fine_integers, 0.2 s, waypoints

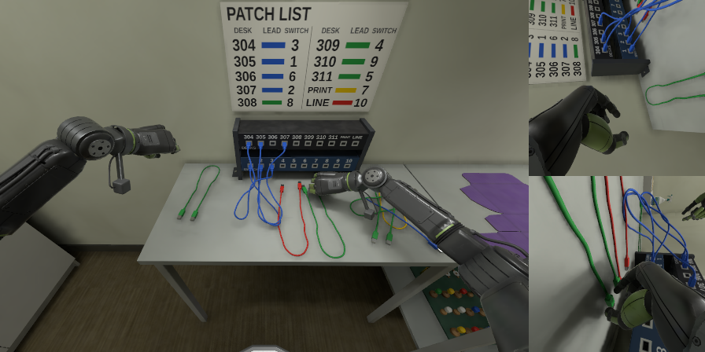R 631 -199 818, 70 10 -71, -14 99 0, 15, tips 15 25 124, 15 69 125, 6 43 74, -10 40 66, -22 40 59. L 594 298 1006, 63 32 -71, -46 89 -1, 15, tips 15 -26 124, 15 -68 125, 7 -43 74, -10 -40 66, -22 -39 59. Base. Head 0 42. Camera 107 0 1349, 75 0 -67, 0 -100 0
63061,-19908,81804,-1669,23560,737,1546,1512,2544,12439,1501,6863,12501,609,4317,7402,-983,3999,6586,-2177,3957,5918,59357,29807,100582,-5616,22986,2215,1524,1492,-2557,12415,1536,-6821,12509,668,-4342,7375,-971,-4028,6575,-2150,-3894,5924,0,0,0,-3,7264

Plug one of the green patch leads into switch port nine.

63169,-19797,81340,-1660,23555,740,1646,1539,2503,12437,1546,6871,12502,601,4339,7437,-986,3990,6584,-2162,3960,5925,59332,29757,100604,-5620,22975,2269,1493,1511,-2547,12372,1491,-6757,12491,661,-4363,7240,-974,-4019,6577,-2100,-3885,5845,7,-72,-3,-1,7264
